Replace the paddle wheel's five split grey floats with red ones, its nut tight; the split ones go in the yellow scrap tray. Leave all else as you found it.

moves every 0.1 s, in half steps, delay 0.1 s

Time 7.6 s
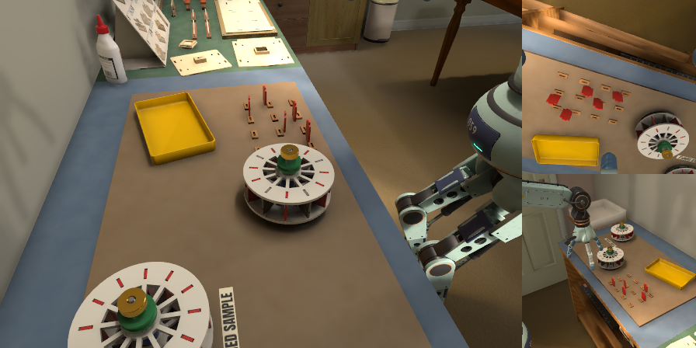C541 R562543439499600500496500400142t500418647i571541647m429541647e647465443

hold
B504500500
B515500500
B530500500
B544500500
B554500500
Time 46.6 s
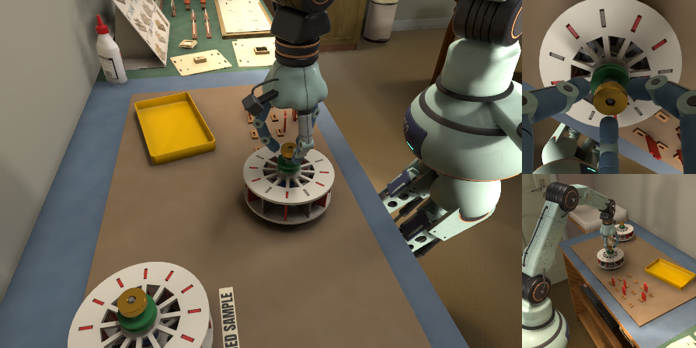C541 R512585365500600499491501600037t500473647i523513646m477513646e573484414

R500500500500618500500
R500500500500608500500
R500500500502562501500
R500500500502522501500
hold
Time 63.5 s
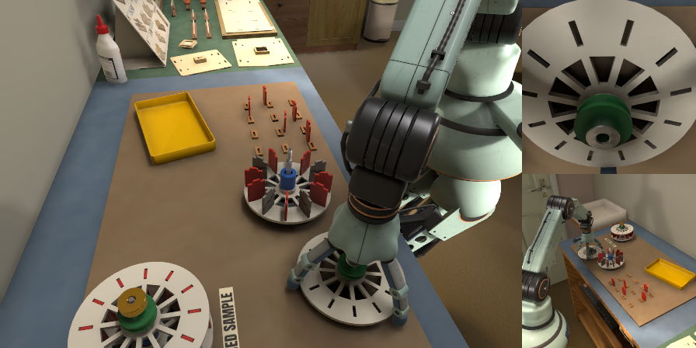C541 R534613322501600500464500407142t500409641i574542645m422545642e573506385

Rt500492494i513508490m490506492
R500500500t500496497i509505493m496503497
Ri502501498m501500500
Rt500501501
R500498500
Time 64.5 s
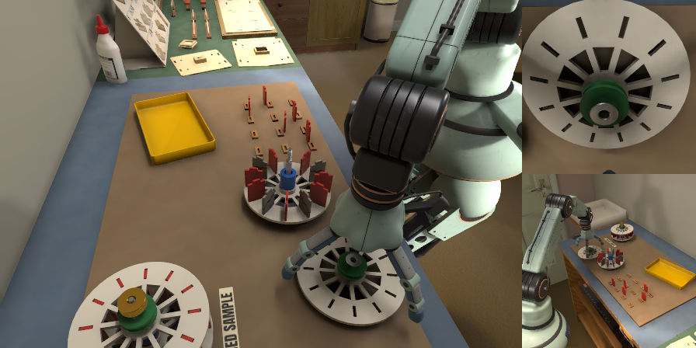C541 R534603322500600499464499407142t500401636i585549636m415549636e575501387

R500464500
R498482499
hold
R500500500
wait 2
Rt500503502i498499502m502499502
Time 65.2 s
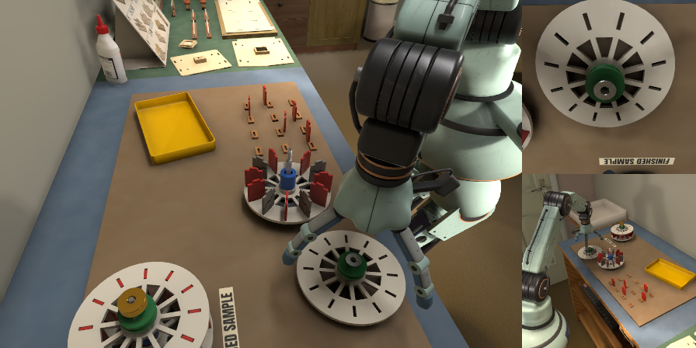C541 R534598322501600499464500407142t500401636i585549636m415549636e576500388

Rt500508506i493497506m506496506
Rt500513509i489494509m511493509
Rt500514509i487493509m512493509
hold
hold
hold
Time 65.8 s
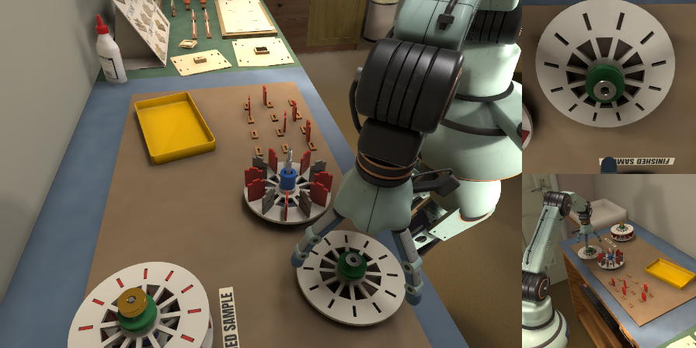C541 R534598322501600500464500407142t500417646i572542646m427542646e576500388

hold
Rt500506499i494497500m506497500
R500496500500502500500t500512499i489494500m511494500
R500492500500504500500t500511500i490494500m510494500
R500490500500506500500t500509500i490494500m510494500
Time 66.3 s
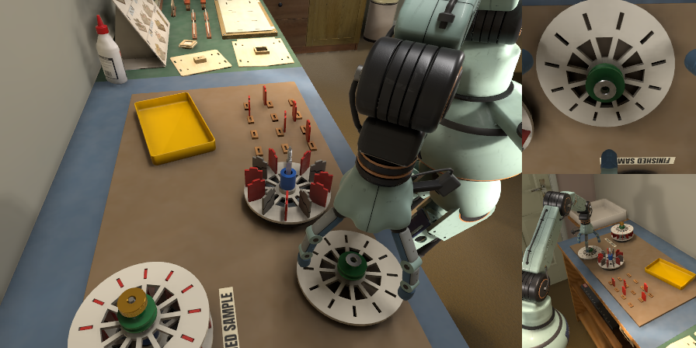C541 R534597322501600500462500408124t500430647i561535647m439535647e576499389

R498488503500510500500t500507500i490494500m510494500
R496484505500512500500i490494500m510494500
R496482509500512500500t500505500i490494500m510494500
R493482513502514501500t500506500i490494500m510494500
R490484517502516501500t500508500i490494500m510494500
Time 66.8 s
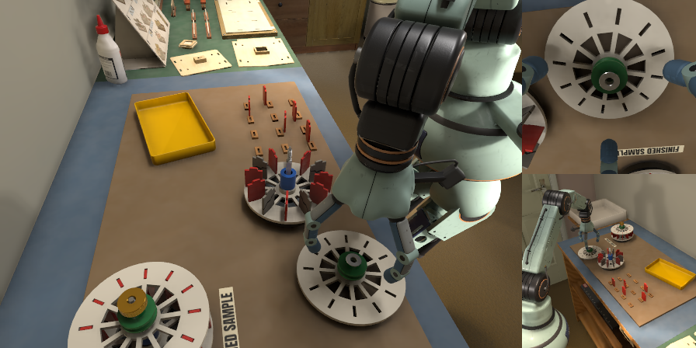C541 R533593323500600500453500412098t500438647i547527647m452528647e576497390

R488488523500518500500t500509500i490494500m510494500
R486492527500520500500t500509500i490494500m510494500
R483494530500522500500t500509500i490494500m510494500
R481498533500522500500t500508500i490494500m510494500
R481500536500524500500t500511500i489494500m511494500
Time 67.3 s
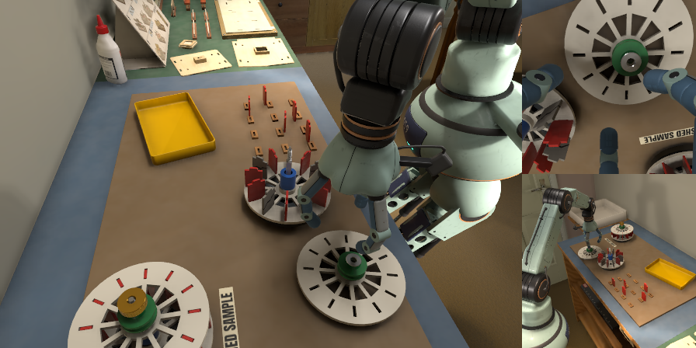C541 R528591331500600500437500423067t500452647i533519647m467519647e575494395

R481500536500524500500t500512500i489494500m511494500
R480502535500524500500t500512500i489494500m511494500
R480502535500526500500t500512500i489494500m511494500
R483502534500524500500t500512500i490494500m510494500
R484502533500522500500t500512500i495497500m505497500
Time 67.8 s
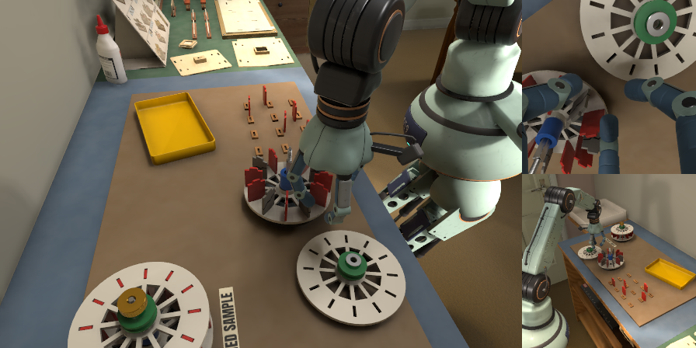C541 R523591340500600499420500440031t500470647i517510647m482510647e573491401

R483502530502520501500t500512500i496498500m504497500
R486502527502518501500t500504500i497498499m503498499
R486502522500516500500t500503498i493496497m508496497
R489502519500514500500t500505500i500499500m501500500
R491502516500512500500t500505499i496497498m505497498
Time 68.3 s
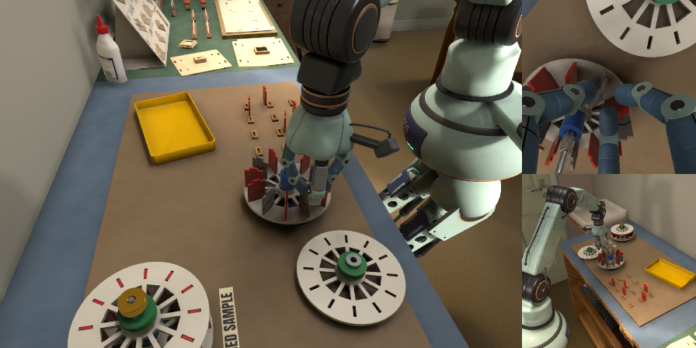C541 R519592347500600499411500454014t500480646i511506646m489506645e572490404

R493500513500510500500t500509497i491495495m508495495
R495500511500508500500t500501501i502501501m497501501
R497500508i505503502m495503502
R496502505500502500500
Rt500499500
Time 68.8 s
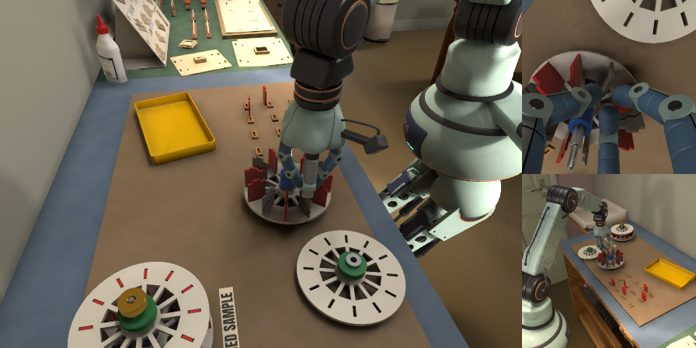C541 R518592350500600499409500459013t500484647i513507646m488507646e572490405

R500500500
hold
hold
R500512500
R502524501
R502528501
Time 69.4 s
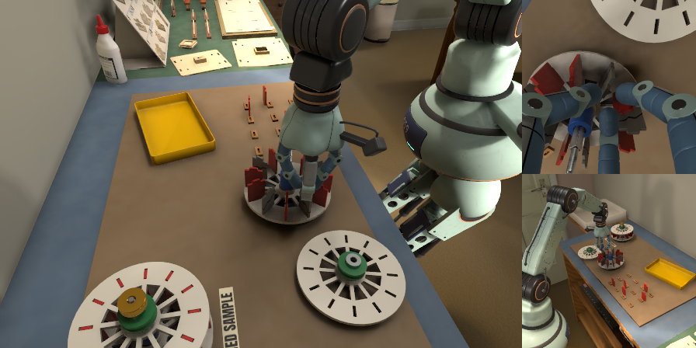C541 R518595350500600499409500459015t500484646i514508646m487508646e571491405

R500522500
R500514500
hold
hold
hold
Rt500503500i497499500m502499500
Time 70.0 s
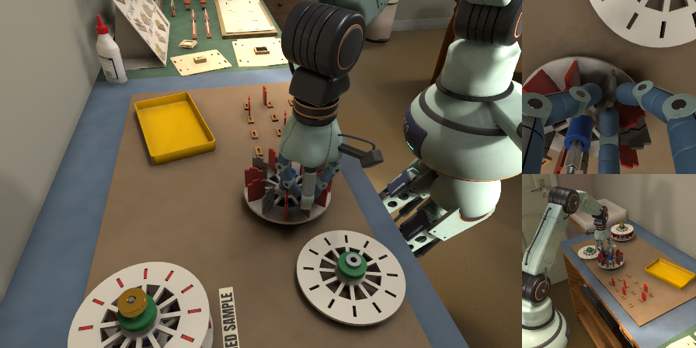C541 R518598350500600499409500459015t500484646i514508646m487508646e570492404

Rt500504500i496498500m504498500
Rt500504500i496498500
Rt500504500i496498500m504498500
Rt500504500i496497500m504497500
Rt500499500i496497500m504497500
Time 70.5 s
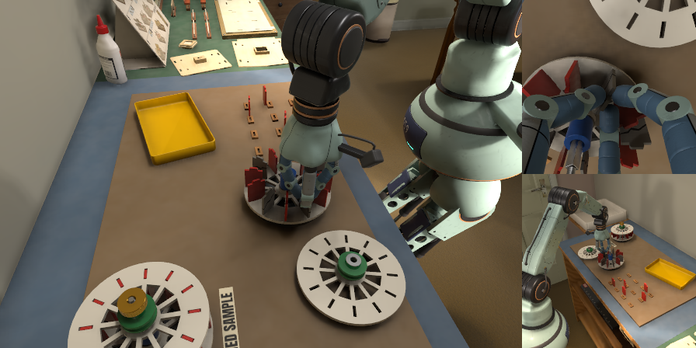C541 R518598350500600499409500459006t500488647i509506647m491506647e570492404

Ri500500499m505497500
Rt500506497i495497496m505497496
Rt500512495i489493493m510494493
Rt500516493i484490490m514491489
Rt500513493
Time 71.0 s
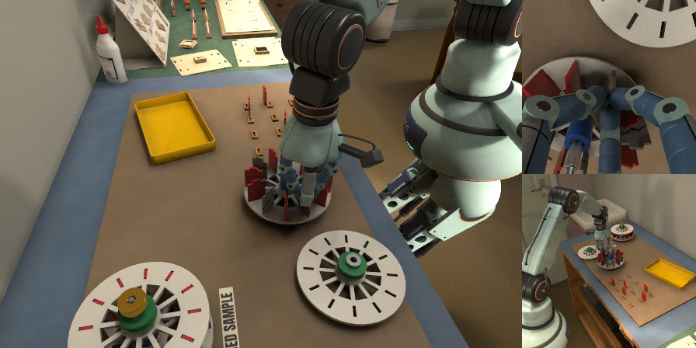C541 R518598350500600499409500459001t500490646i506505646m494505646e570492404

R500490500
R500478500
R500454500
R500428500
R500406500499500504500
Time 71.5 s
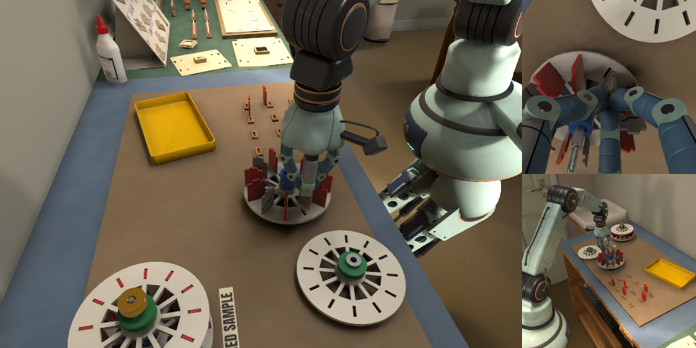C541 R518588350500600499409500459001t500490646i506505645m494505646e573488406

R499392502499500509500
R489402512497500510500
R475428524495502511500
R454468546493502513500
R438504566494500515500
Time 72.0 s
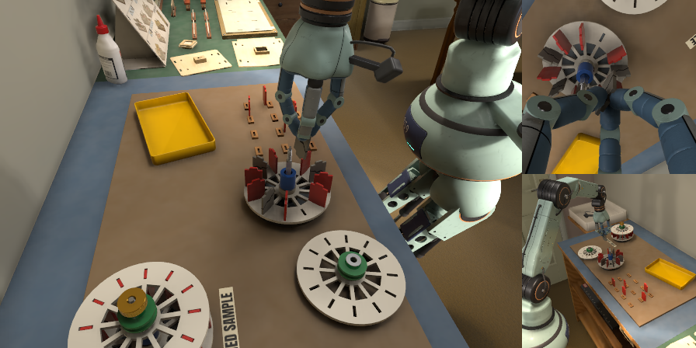C541 R512567355490599495409489460001t500490646i506505645m494505646e579480415

R427526578494500515500
R421536581493500517500
R419542585492500519500
R422542584493500520500
R421542586494502518500
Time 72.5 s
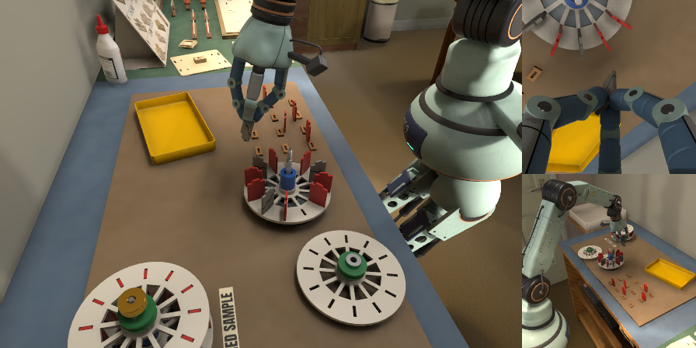C541 R491576377474596488412472461001t500490646i506505645m494505646e575480424

R420540583493502517500
R420540583492500519500
R419542585493500520500
R424546581494500518500
R427552578493502517500
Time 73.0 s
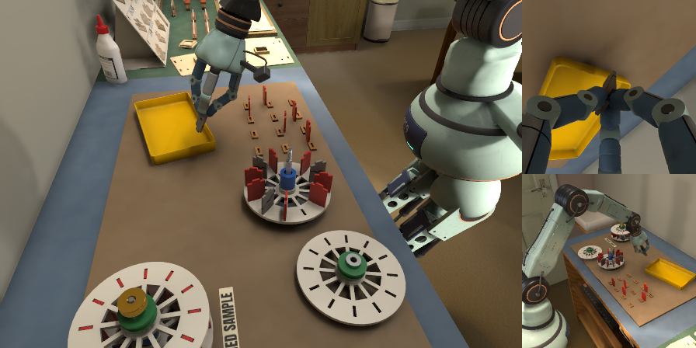C541 R468587400459590482418456464001t500490646i506505645m494505646e564486432

R442564559495502514500
R462574539497500510500
R482566519498500506500
R494542505
R500520500
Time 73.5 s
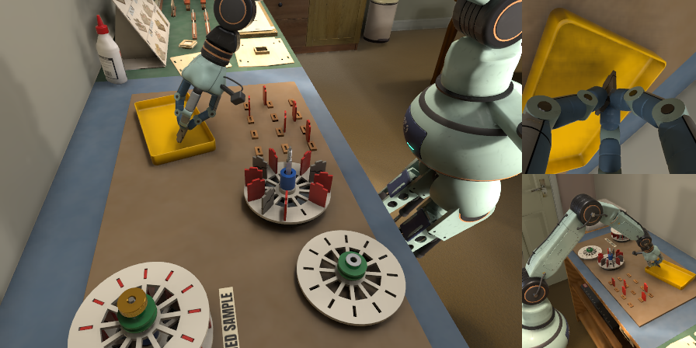C541 R459603409453586480421448466001t500490646i506505645m494505646e554495435

hold
R501502498
Rt500513493m513492491
hold
hold
Rt500508496i491494495m508495495
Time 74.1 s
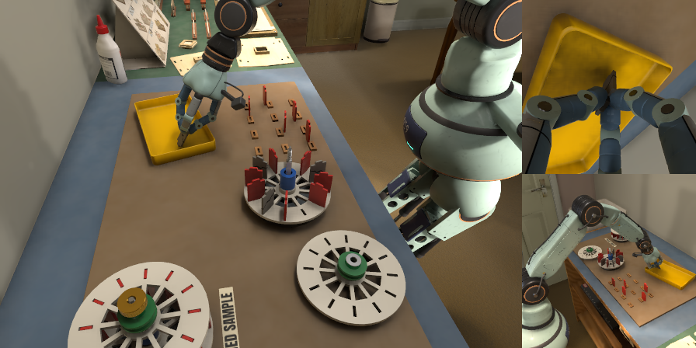C541 R459604409453586480421448467001t500490646i506505646m494505646e554495435

Rt500501499i498499499m501499499
Rt500498500i501501500m498501500
Rt500496500i503502500m497502500
Rt500493500i508504500m493504500
Rt500492500i508503500m492504500
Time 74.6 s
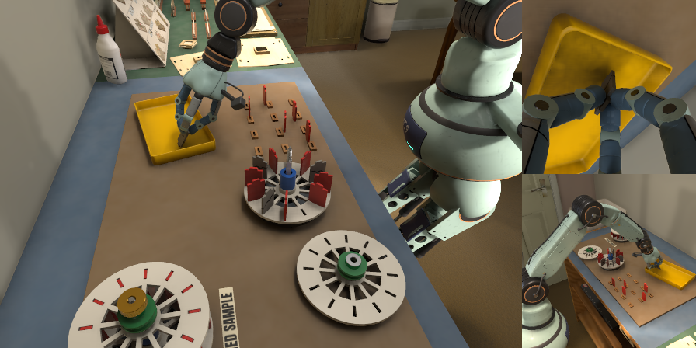C541 R459604409453586480421448467006t500487646i508506646m492506646e554495435

Rt500495500
Rt500499500i504501501
R502496501m498500501
R508486503
R520470507
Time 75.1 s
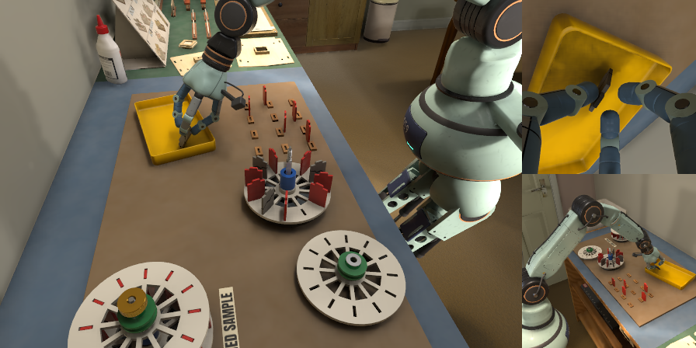C541 R459603409453586480421448467021t500481646i516509647m484510646e555494435

R539454511501502496500
R561448512501506488500
R585460509502510480500
R603476505504512474500
R610490501506514472500
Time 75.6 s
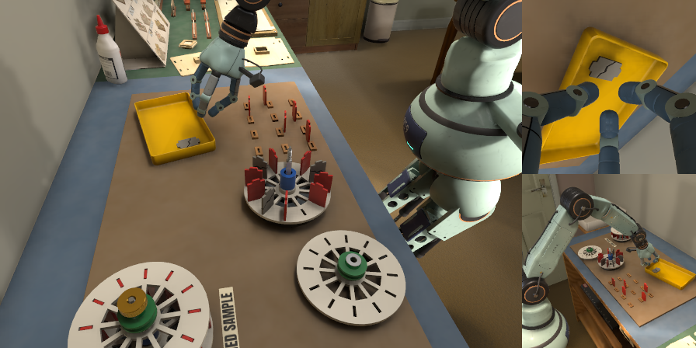C541 R475593412460590483415457470021t500481646i516509647m484509647e568482437

R613496500506516472500
R613500500506516472500
R613500500507516470500
R612500499508516471500
R607506499509516474500
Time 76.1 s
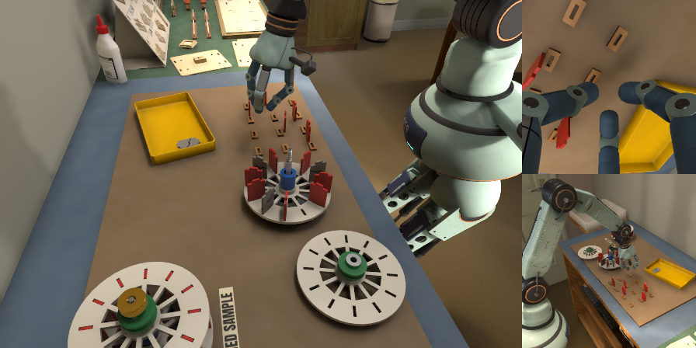C541 R506592413482598492403481482021t500481646i516509647m484509647e582474437

R597516499508514476500
R576524501508512479500
R542528500506508485500
R516524499503504490500
hold
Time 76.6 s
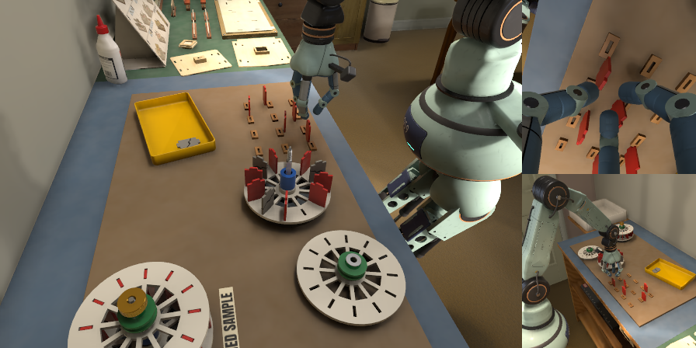C541 R526597413498600500400498492021t500481646i516509647m484509647e583473435

R502504501
R502500501
hold
R498504499
R497516500
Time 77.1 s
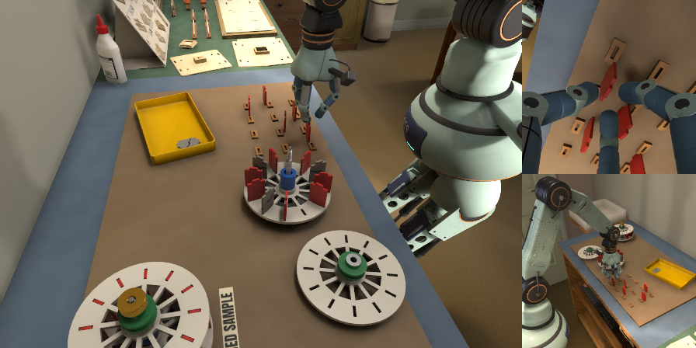C541 R526598413500600500400500492021t500481646i516509647m484509647e582473435

R498526503
R499528502
R500522500
hold
hold
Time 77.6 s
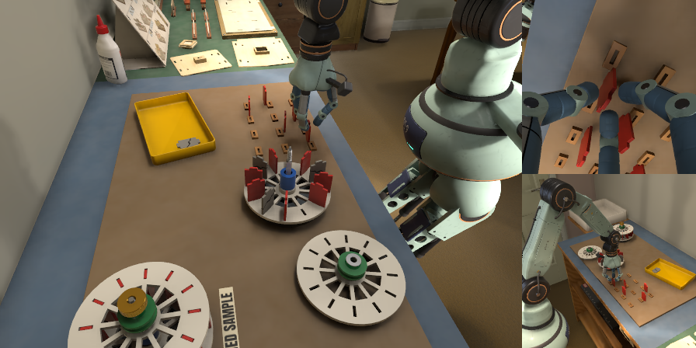C541 R526604413500600500400500492021t500481646i516509647m484509647e578476434

R499500502
hold
Rt500505500i496497500m505497500
hold
Rt500505500i495497500m505497500
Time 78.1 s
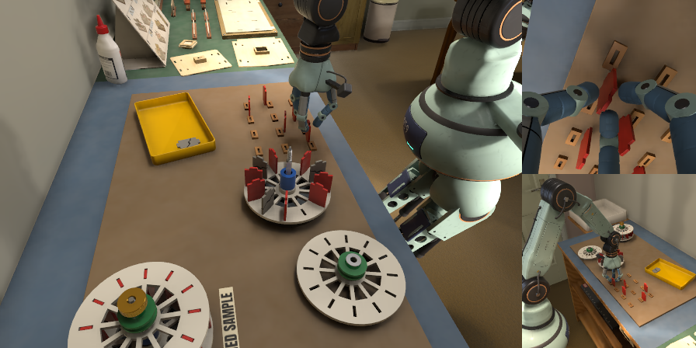C541 R526604413500600500400500492017t500484646i514508647m486508647e578476434

Rt500505500i495497499m505497499
Rt500505500i495498500m505497500
Rt500505500i495498500m505497500
Rt500499500i500500499m505497500
Rt500502499i498498498m503497498
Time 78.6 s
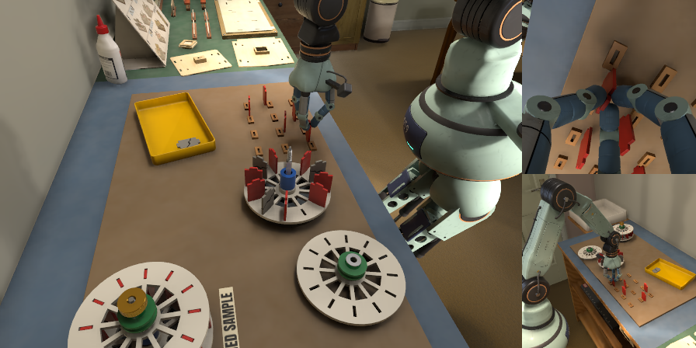C541 R526604413500600500400500492005t500489647i509506647m491506648e578476434

Rt500508496i492494495m508494494
Rt500514493i487491492m512492491
R500494500t500515492i485490490m515490489
R501480498i486490491m514490490
R498462489500498500500i486491490
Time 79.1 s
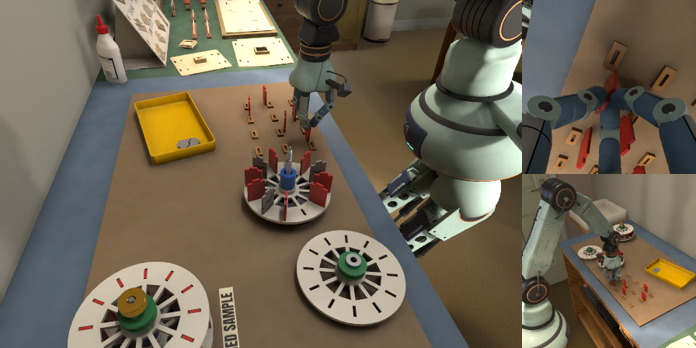C541 R526603413500600500400500492001t500490646i506505645m494504646e580475434

R494442464500496500500
R491432434500494500500
R487432409500490500500
R485440395500486500500
R484444392500486500500
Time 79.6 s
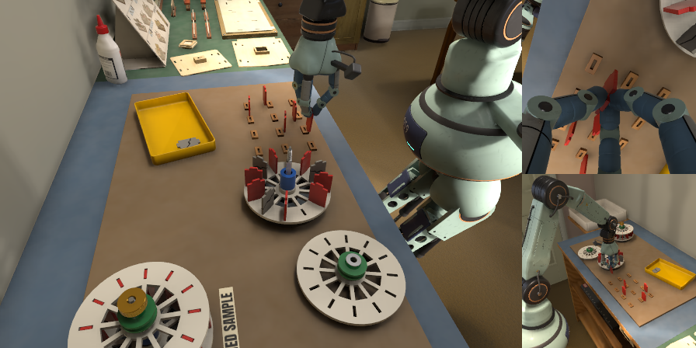C541 R524587397500600500401500486001t500490646i506505645m494504646e585473430

R484442389498486499500
R485442391498486499500
R485440388499484502500i486490491m513490491
R485444391499484502500
R487456399498486499500
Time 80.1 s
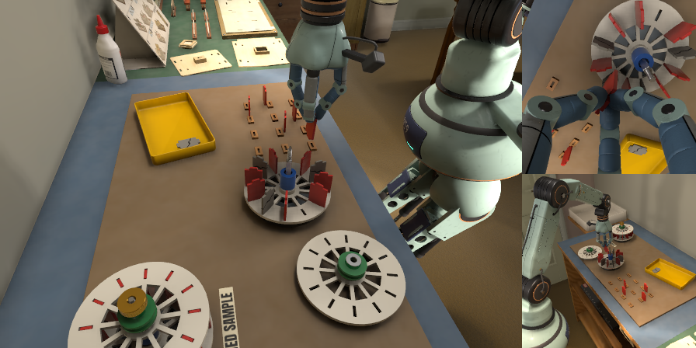C541 R520569364499600500404499470001t500490647i505505645m494504646e581478418

R487484416498490499500
R491522441500492500500
R496564465499490502500
R498594486497490500500
R500606497498492499500i487489490m512490491
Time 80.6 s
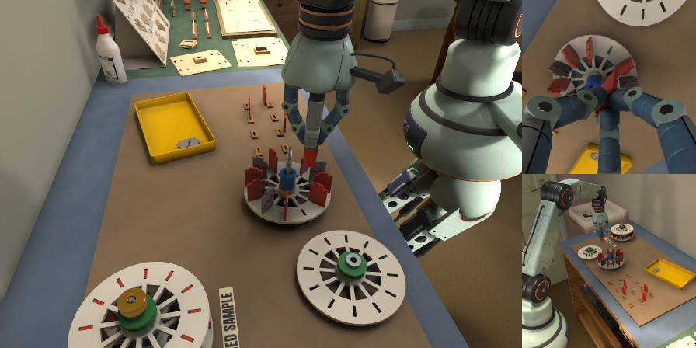C541 R518576350500600500407500462000t500490647i505504645m494504646e575486408

R500596500
R500568500499498502500
R499536502
R500514503
hold
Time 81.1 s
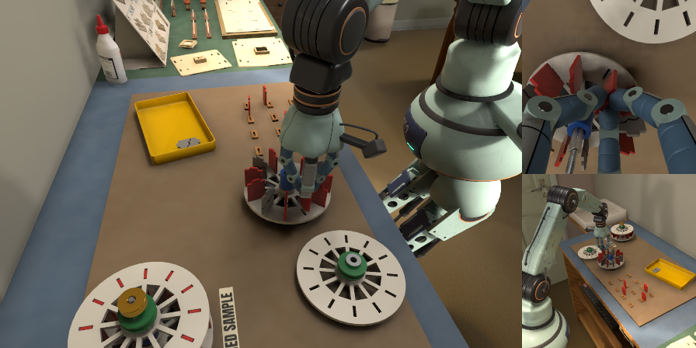C541 R518594350500600499409500459000t500490647i505504645m494504646e571491405

hold
R501502498502500497500
R498506496506498492500i486489489m511490492
R495508496509496491500
R497508500506496495500
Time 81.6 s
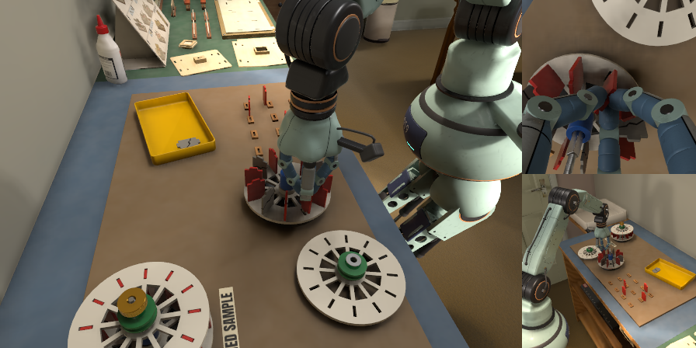C541 R517596350504600504410506458000t500490647i505504645m493504646e569494403

R500506500
R500508500
R500508500
R500508500i487488489
R500508500
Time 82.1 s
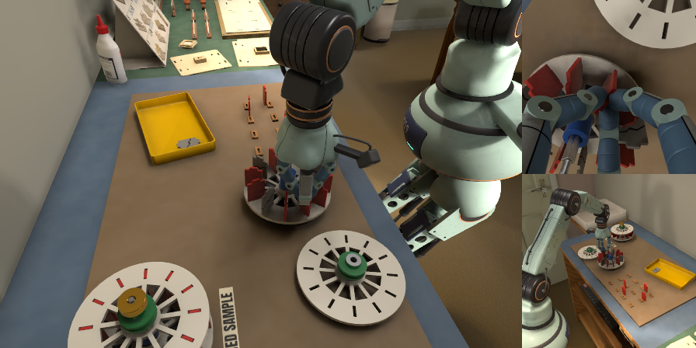C541 R517597350505600504410506457000t500490647i505504645m493504646e568495402

hold
hold
hold
Rt500508496i492492494m506494496
Rt500501499i498499499m501499499
Rt500498500i502501500m499501500
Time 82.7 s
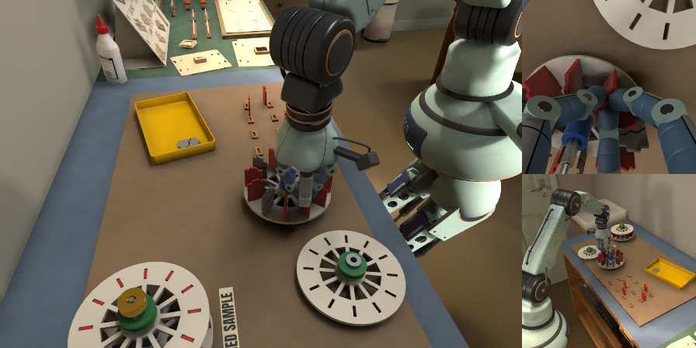C541 R517598350505600504410506457001t500488647i506504645m493504646e568495402

Rt500497500i503502500m497502500
Rt500496500i505503500m494503500
Rt500496499i505502500
Rt500498500i505502501
hold
